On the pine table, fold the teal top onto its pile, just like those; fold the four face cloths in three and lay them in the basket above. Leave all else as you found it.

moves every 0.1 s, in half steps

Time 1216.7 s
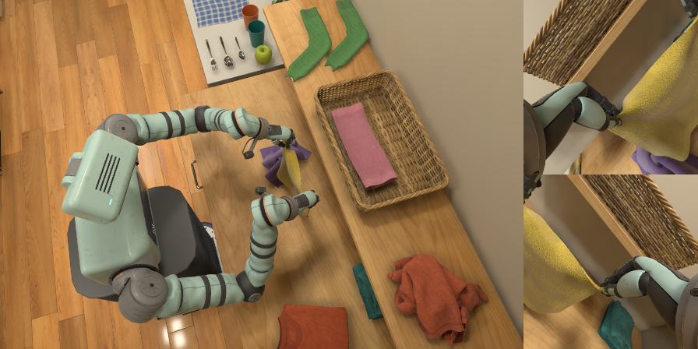C568 R525760331521597509589477540000t513539604i519544606m505539604e479782277 L510763381523597503404523486000t510470605i517458605m504457606e440777415

hold
hold
hold
hold
hold
hold
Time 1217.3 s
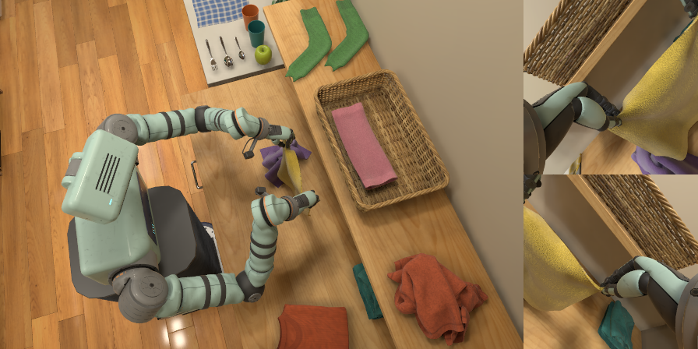C568 R525760331521597509589477540000t513539604i519544606m505539604e479782277 L510763381523597503404523486000t510470605i517458605m504457606e440777415

R488484503501500498500 L489486504501500498500
R479472508502500496500 L481472509501500494500
R474466512503500493500e507486514 L473464512502500492500
R471462515504500491500 L472462513502500492500
R469458514504500491500 L472460513502500492500
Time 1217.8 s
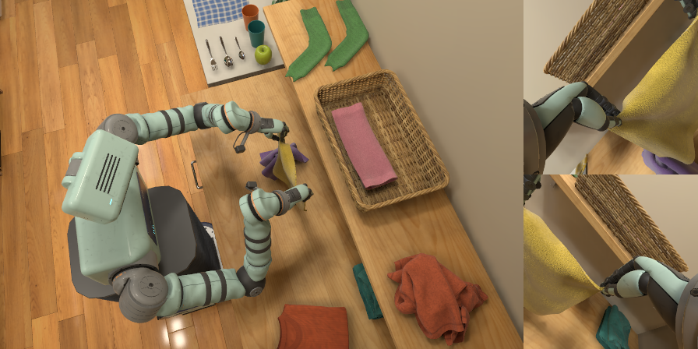C568 R519753335526596512587471539000t513539604i519544606m505539604e480779280 L505756384529596504405529486000t510470605i517458605m504457606e439776417

R469458514503500493500 L469456514502500492500e498492510
R471458515503500493500e510476516 L469458514502500492500
R472460513503500493500e517470501 L472460513502500492500
R475464511503500493500e514474504 L475464511502500492500
R479470508503500493500e513478501 L479470508501500494500
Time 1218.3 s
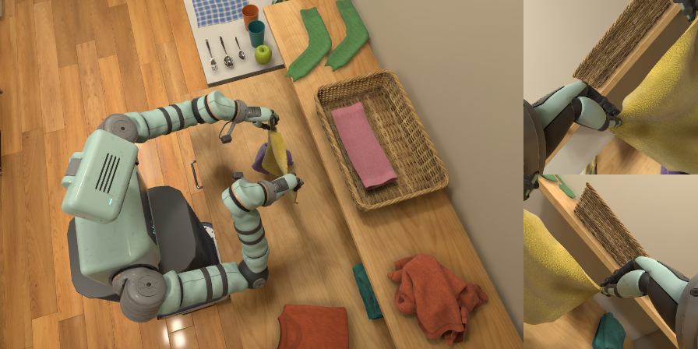C568 R513743338533593515585464538000t513539604i519544606m505539604e483773285 L499747388536593505408536487000t510470605i517458606m504457606e439773421

R485482504e508486497 L487482505
hold
hold
hold
L497496497
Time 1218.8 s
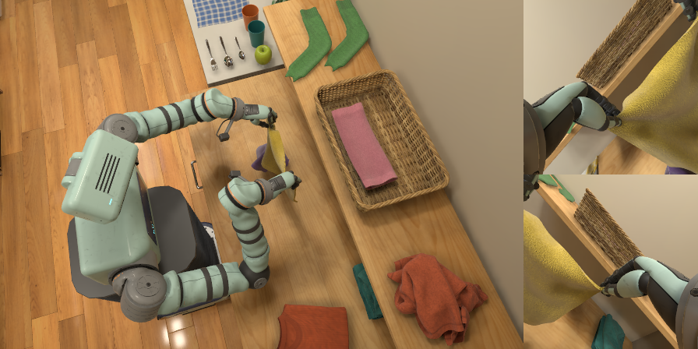C568 R512742339534593515585462538000t513539604i519544606m505539604e484772285 L497745389537593505408537487000t510470605i517458606m504457606e438772422

L497496497501500498500
R495496497
R495494497 L496496498
hold
hold
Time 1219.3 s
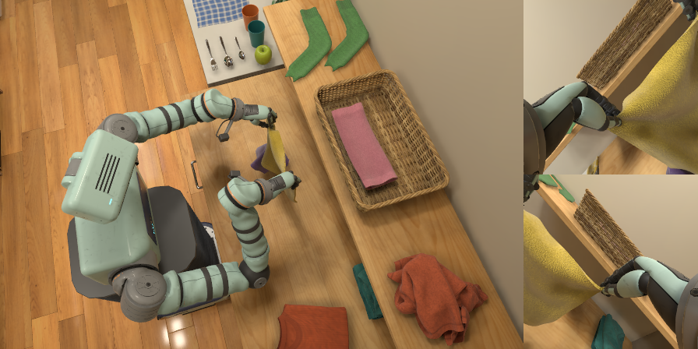C568 R512741339534593515585462538000t513539604i519544606m505539604e484771285 L497745389537593505408538487000t510470605i517458606m504457606e438772422

hold
hold
hold
hold
hold
hold
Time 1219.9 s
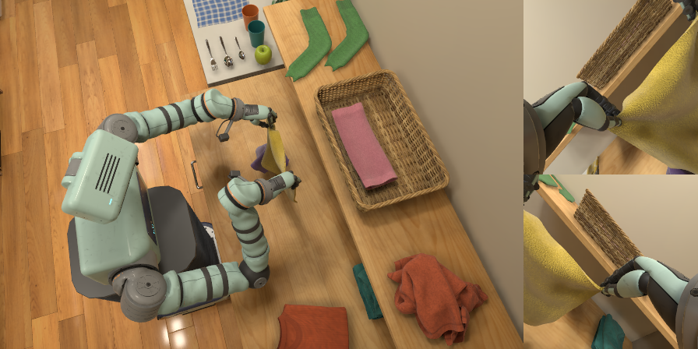C568 R512741339534593515585463538000t513539604i519544606m505539604e484771285 L497745389537593505408538487000t510470605i517458606m504457606e438772422

hold
hold
hold
R503508493499500502500 L504508495499500502500
R511518490498500504500 L512520492500500504500
R517522488497500505500 L518526489499500506500
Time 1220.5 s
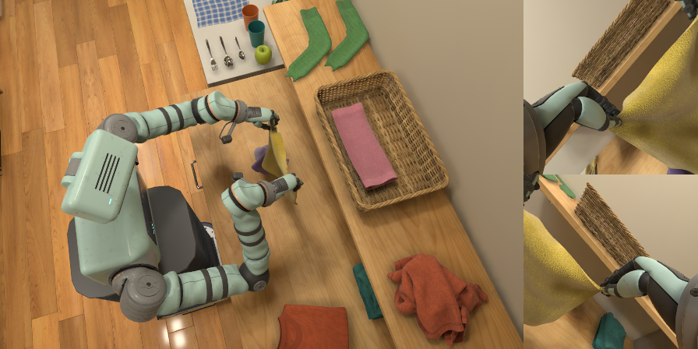C568 R514744338532593515585465538000t513539604i519544606m505539604e483773283 L499748388535594505407535487000t510470605i517458606m504457606e438773421

R519524487497500505500 L519528487499500506500
R520528485497500505500 L519528487499500506500
R520528485497500505500 L520528485499500506500
R522528481497500505500 L522532481499500506500
R524530480497500505500 L524532482499500506500
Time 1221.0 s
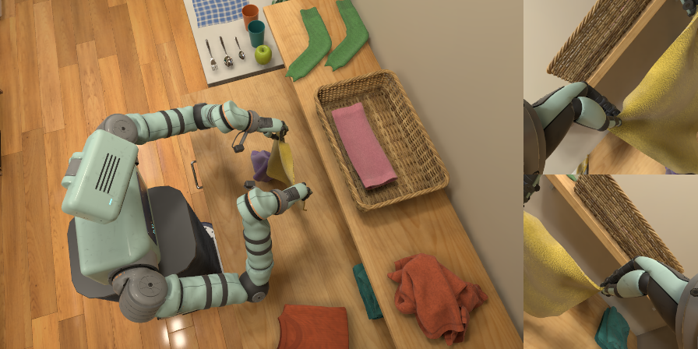C568 R520753334527596512587470539000t513539604i519544606m505539604e483776276 L506758384529596504405529487000t510470605i517458605m504457606e439777417

R525532479497500505500 L524532480499500506500
R526530477497500505500 L525532479498500504500
R528530473497500505500 L527532475498500504500
R529528471497500505500 L528530473499500506500
R528528467497500505500 L528528469499500506500
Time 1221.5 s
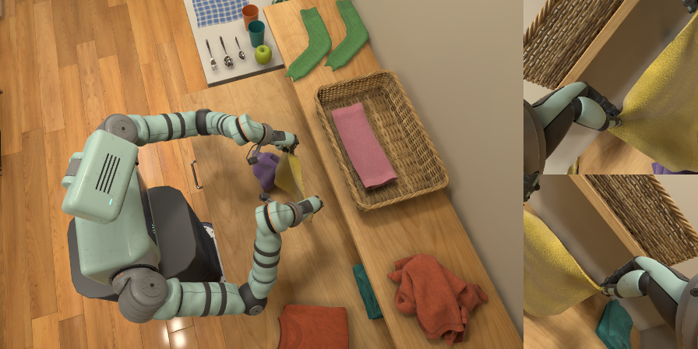C568 R528762328522597510589476540000t513539604i519544606m505539604e481780268 L513766378524597503404524486000t510470605i517458605m504457606e441778412

R528526467497500505500 L528526469500500504500
R522526471 L522524471499500502500
R516526474 L515526476499500502500
R506528478 L505528480500500500500
R493530481499500497500 L495528482499500497500
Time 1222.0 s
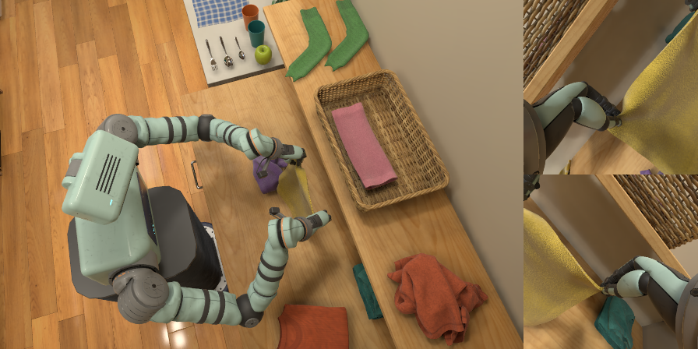C568 R533771320520598509589478540000t513539604i519544606m505539604e479783260 L519776370521598503403521486000t510471605i517458605m504457606e442779407

R484528482500500496500 L483528484498500495500
R479526484503500495500 L478528486501500494500
R475526486503500493500 L475526486502500492500
R475524488503500495500 L475524488502500492500
R484512492502500496500 L483514494
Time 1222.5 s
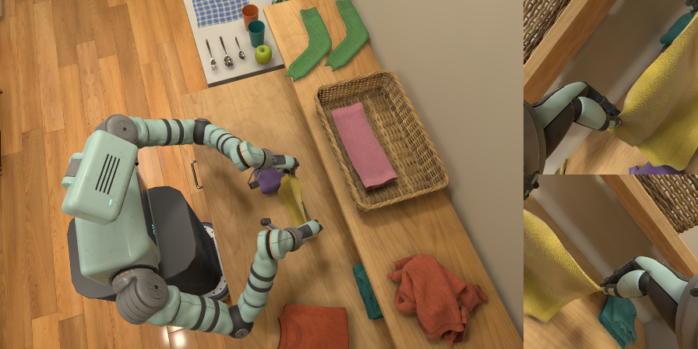C568 R528779316525596511588473539000t513539604i519544606m505539604e471791253 L514783367527596504405527486000t510470605i517458605m504457606e436787408

hold
hold
hold
hold
hold
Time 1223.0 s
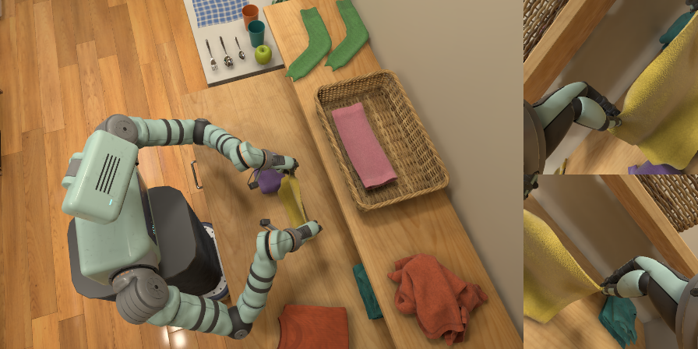C568 R528779315525596511588472539000t513539604i519544606m505539604e470792252 L514784367527596504405527486000t510470605i517458605m504457606e436787408

R497496501
L497496501
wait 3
R489486499 L487486499
R479474497 L480474495
R474470495 L477470494
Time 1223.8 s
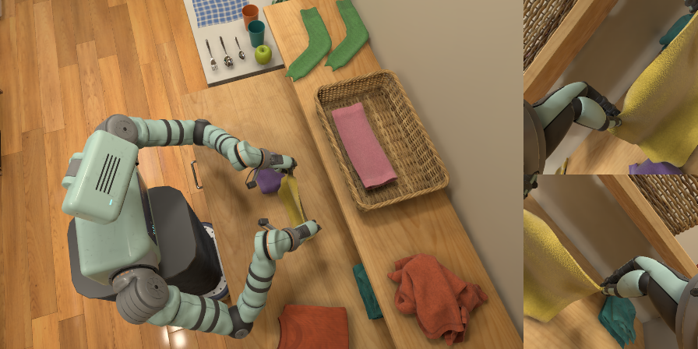C568 R526777315525596511588472539000t513539604i519544606m505539604e471791253 L512781366527596504405527486000t510470605i517458605m504457606e436787407

R474472495 L475470493
R474476495 L473476492
R473480492 L472480494
R470486493 L468484492
R467490491 L465490490
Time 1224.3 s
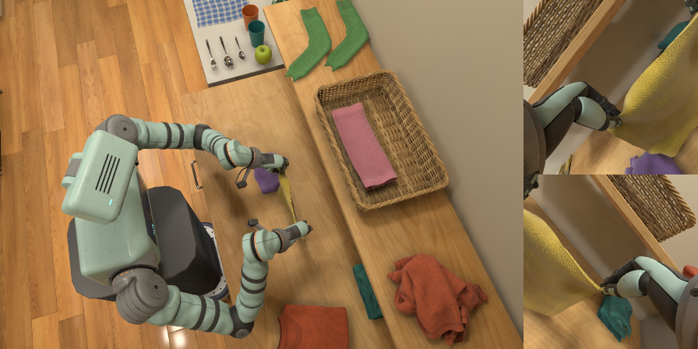C568 R519771313526596511588472539000t513539604i519544606m505539604e471791253 L505776364527596504405527486000t510470605i517458605m504457606e436789403

R460492491 L461494489
R457494489 L459496488500500500500e491516487
R461496489 L461496489e492514490
R468496492e492508498 L467496491e494508495
R480500495e493506501 L480500495e497502503
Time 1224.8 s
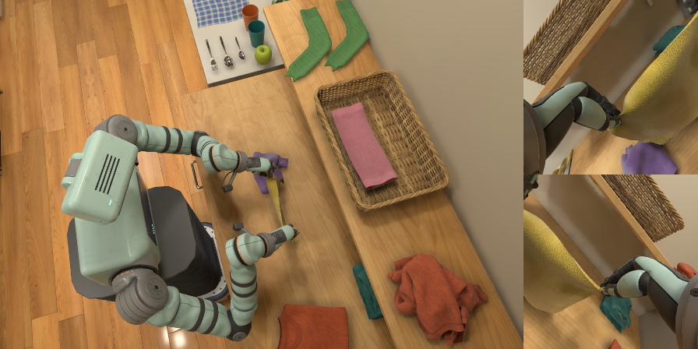C568 R510771311526596512588472539000t513539604i519544606m505539604e469793251 L495775361527596504405528486000t510470605i517458605m504457606e434793399

R494504499e494506499 L496504500
R507514503e491510500 L509514504
R517522506 L516524508
R523530508 L523530508
R527534508 L526534510
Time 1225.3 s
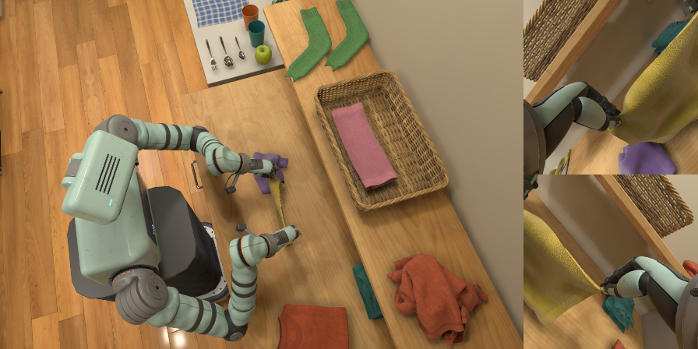C568 R513776311525596511588473539000t513539604i519544606m505539604e466796251 L498781362527596504405527486000t510470605i517458605m504457606e432793405

R530532507500500500500 L528532511
R531530510499500502500 L531530510499500502500
R534528511498500504500 L534528511498500504500
R539526511498500504500 L538526513498500504500
R541526512497500505500 L542528513499500506500
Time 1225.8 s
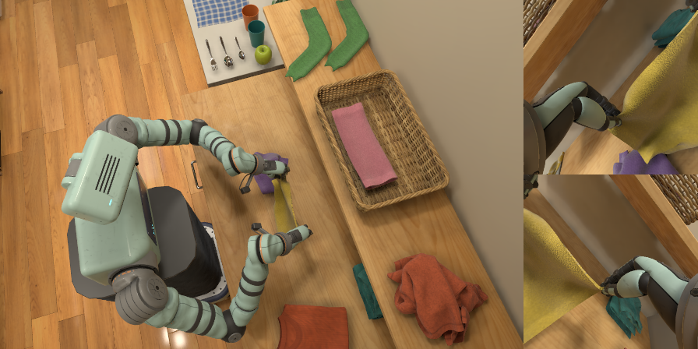C568 R523785314522597510588475540000t513539604i519544606m505539604e466796250 L508790365525597504404525486000t510470605i517458605m504457606e432790410

R542526515497500505500 L542528513499500506500e513480510
R540526514498500504500 L540526514498500504500
R539526511499500502500 L538526513
R534528511 L534526511499502502500
R533528511 L533528511
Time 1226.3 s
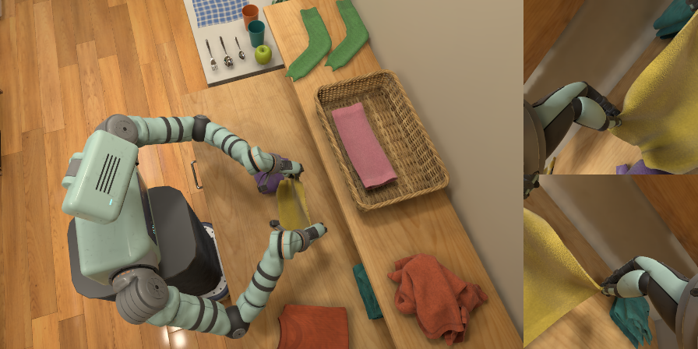C568 R534794317518598508589480540000t513539604i519544606m505539604e468794253 L519799369520598503403520486000t510471605i517458605m504457606e435786411

R533526511 L533528511
R533526511 L533526511
R529526509 L529526509
R527524508 L527524508
R525522507 L523522508499500497500
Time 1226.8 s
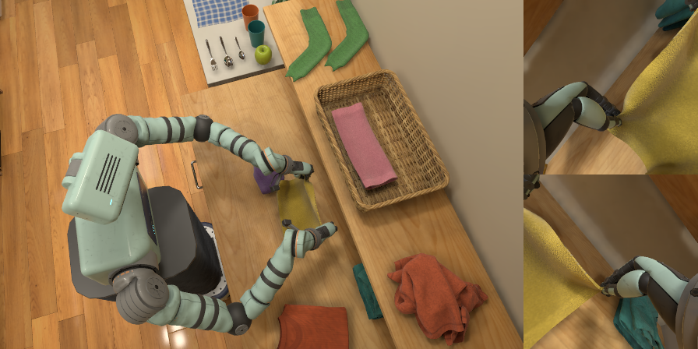C568 R542802320519598508589480540000t513539604i519544606m505539604e470793255 L528806371520598503403520486000t510471605i517458605m504457606e438784409

R521520507501500498500 L521520507500500496500
R519518507503500495500 L519518507501500494500
R517516506503500493500 L517516506502500492500
R515514505503500493500 L515514505502500492500
R511512505502500492500 L513512506502500492500
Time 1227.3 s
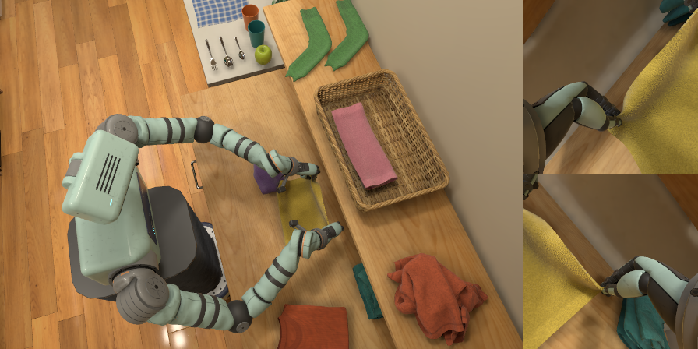C568 R549808322523597511588475540000t513539604i519544606m505539604e470793256 L535813373525597504404525487000t510470605i517458605m504457606e438785408

R505506503501500494500
hold
hold
hold
L498498499
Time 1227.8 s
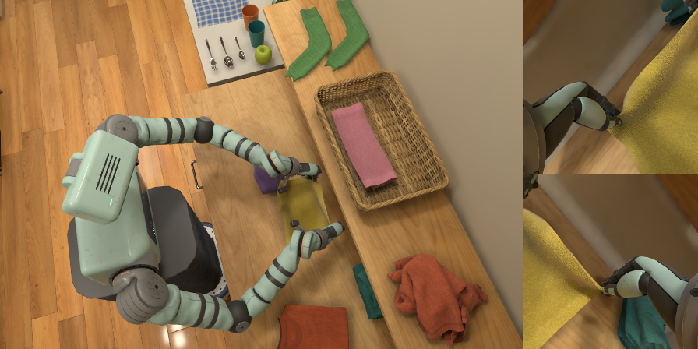C568 R551809322525596511588472540000t513539604i519544606m505539604e470794256 L536814373527596504405527487000t510470605i517458605m504457606e438785408

hold
hold
L497496501
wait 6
R490494498501500498500 L490494498501500498500
R482492496502500496500 L480492495500500496500
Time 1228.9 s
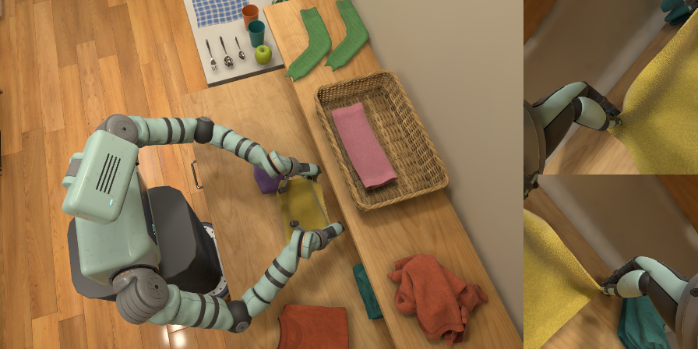C568 R550809322525596511588472540000t513539604i519544606m505539604e469794256 L536814373527596504405527487000t510470605i517458605m504457606e438785408

R477492494503500495500 L477490494e489506510
R475492493503500495500 L475492493501500498500e490506508
R475494493503500495500 L475494493502500496500e489510506
R475496493503500493500 L477496494
R472498494503500493500 L477498494499500497500
